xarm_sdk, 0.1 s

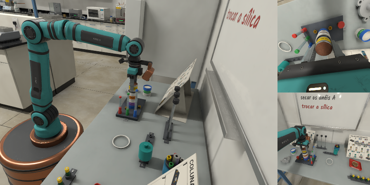R 700 0 159, 0 0 -100, 7 100 0, 49. Camera 855 -831 588, -12 87 -49, 98 18 7
arm.set_servo_cartesian([700.3, 0.5, 159.4, 179.9, 0.0, 175.7])
arm.set_gripper_position(382)

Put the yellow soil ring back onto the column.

arm.set_servo_cartesian([700.3, 0.0, 154.0, 179.9, 0.1, 175.7])
arm.set_gripper_position(344)
